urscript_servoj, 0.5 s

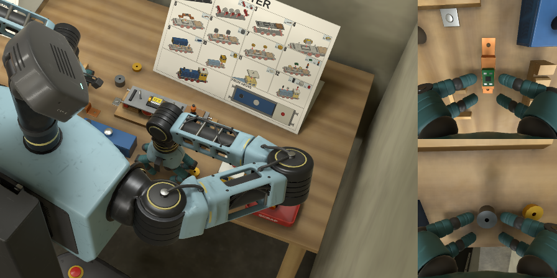R joints 78 39 -105 128 68 -78 173, 313 -93 -2, 1 -1 -100, 17 -99 1, 36, tips 19 -26 110, 19 26 111, -19 25 110, -19 -26 110. L joints 103 61 -124 130 -101 68 -103, 354 214 23, 0 1 -100, -99 -13 0, 29, tips 19 23 109, 19 -22 109, -19 -23 109, -19 22 109. Torso joints 676. Base. Camera -388 -540 1459, 48 24 -84, 52 -85 6
servoj([1.3699, 0.6851, -1.8369, 2.2314, 1.1913, -1.3697, 3.0129]) # right
rq_move(173) # right
set_thumb([0.019, -0.026, 0.110]) # right
set_index([0.019, 0.026, 0.111]) # right
set_middle([-0.019, 0.025, 0.110]) # right
set_ring([-0.019, -0.026, 0.110]) # right
servoj([1.7893, 1.0619, -2.1706, 2.2623, -1.7630, 1.1951, -1.8064]) # left
rq_move(189) # left
set_thumb([0.019, 0.023, 0.109]) # left
set_index([0.019, -0.022, 0.109]) # left
set_middle([-0.019, -0.023, 0.109]) # left
set_ring([-0.019, 0.022, 0.109]) # left
set_torso([0.676])
set_base([0.000, 0.000, 0.0000])

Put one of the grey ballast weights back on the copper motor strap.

servoj([1.3723, 0.6862, -1.8346, 2.2339, 1.1949, -1.3720, 3.0130]) # right
set_thumb([0.019, -0.027, 0.110]) # right
set_ring([-0.019, -0.025, 0.110]) # right
servoj([1.7678, 1.0581, -2.1735, 2.2527, -1.7798, 1.1809, -1.8007]) # left
rq_move(196) # left
set_thumb([0.019, 0.017, 0.109]) # left
set_index([0.019, -0.018, 0.109]) # left
set_middle([-0.019, -0.018, 0.109]) # left
set_ring([-0.019, 0.018, 0.109]) # left
set_torso([0.675])
set_base([0.000, 0.000, -0.0004])
